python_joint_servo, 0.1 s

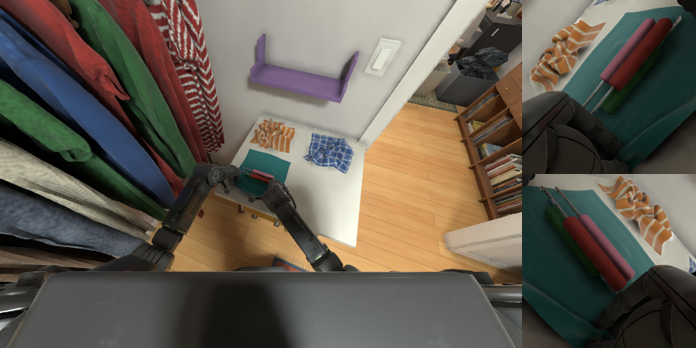R joints 2 4 -35 99 -21 -70 47, 446 -28 833, 1 0 -100, 99 -14 1, 6, tips 13 27 105, 18 45 106, 3 45 106, -11 46 102, -23 47 92. L joints 12 15 -22 90 27 -60 -17, 506 130 833, 1 0 -100, -81 59 -1, 2, tips 12 -31 105, 18 -45 106, 3 -45 106, -10 -46 102, -24 -47 92. Torso joints 839. Base. Head 0 57. Camera 121 28 1498, 54 -2 -84, 0 -100 2
right.servo_j([0.040, 0.068, -0.611, 1.722, -0.366, -1.229, 0.814])
right.gripper.move(0.006)
right.move_thumb(0.013, 0.027, 0.105)
right.move_index(0.018, 0.045, 0.106)
right.move_middle(0.003, 0.045, 0.106)
right.move_ring(-0.011, 0.046, 0.102)
right.move_little(-0.023, 0.047, 0.092)
left.servo_j([0.205, 0.257, -0.388, 1.570, 0.473, -1.039, -0.298])
left.gripper.move(0.002)
left.move_thumb(0.012, -0.031, 0.105)
left.move_index(0.018, -0.045, 0.106)
left.move_middle(0.003, -0.045, 0.106)
left.move_ring(-0.010, -0.046, 0.102)
left.move_little(-0.024, -0.047, 0.092)
torso.move(0.839)
base.move(0.000, 0.000, 0.000)
head.move(0.001, 1.000)

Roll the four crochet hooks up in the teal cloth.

right.servo_j([0.045, 0.068, -0.609, 1.715, -0.363, -1.225, 0.813])
right.gripper.move(0.000)
right.move_thumb(0.013, 0.032, 0.105)
right.move_index(0.018, 0.039, 0.104)
right.move_middle(0.003, 0.039, 0.105)
right.move_ring(-0.011, 0.040, 0.102)
right.move_little(-0.023, 0.041, 0.092)
left.servo_j([0.214, 0.251, -0.390, 1.554, 0.473, -1.033, -0.301])
left.gripper.move(0.000)
left.move_thumb(0.012, -0.038, 0.104)
left.move_index(0.018, -0.038, 0.104)
left.move_middle(0.003, -0.039, 0.105)
left.move_ring(-0.010, -0.040, 0.102)
left.move_little(-0.023, -0.041, 0.092)
